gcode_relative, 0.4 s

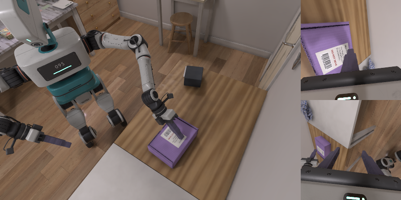R 477 -163 950, 32 52 -79, -74 -38 -55, 80. L 755 322 887, 64 19 -74, 71 21 67, 0. Base. Camera 1030 55 1728, -53 26 -81, 56 83 -10

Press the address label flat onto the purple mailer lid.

T2 G91 G1 X-60.3 Y31.5 Z33.9 A-0.1 B0.2 C-0.1 S44.3
